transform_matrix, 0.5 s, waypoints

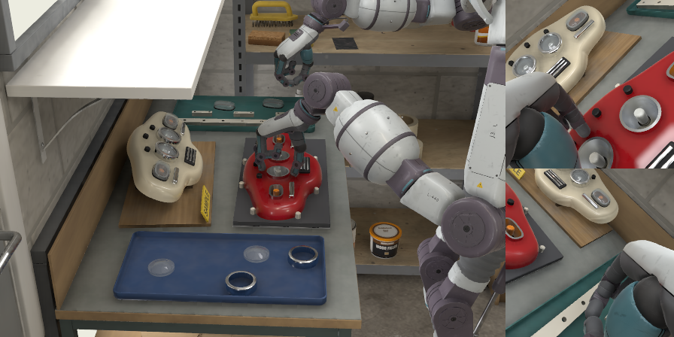R 464 -390 119, 0 0 -100, 91 42 0, 0, tips 24 48 133, 28 65 136, 9 54 86. L 493 8 69, 1 0 -100, -96 26 -1, 39, tips 22 -17 153, 22 -99 154, 9 -55 85. Base. Camera 451 1592 925, 6 -88 -48, -100 -6 -1
right matrix: -0.422 0.906 -0.002 0.464 0.906 0.422 -0.002 -0.390 -0.001 -0.003 -1.000 0.119; gripper: 0.000; thumb: 0.024 0.048 0.133; index: 0.028 0.065 0.136; middle: 0.009 0.054 0.086
left matrix: -0.263 -0.965 0.012 0.493 -0.965 0.263 0.004 0.008 -0.007 -0.010 -1.000 0.069; gripper: 0.039; thumb: 0.022 -0.017 0.153; index: 0.022 -0.099 0.154; middle: 0.009 -0.055 0.085
base: 0.000 0.000 0.000

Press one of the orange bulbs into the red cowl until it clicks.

right thumb: 0.025 0.050 0.132; index: 0.028 0.063 0.134; middle: 0.008 0.054 0.086
left matrix: -0.263 -0.965 0.012 0.493 -0.965 0.263 0.004 0.007 -0.007 -0.010 -1.000 0.081; gripper: 0.040; middle: 0.009 -0.055 0.093
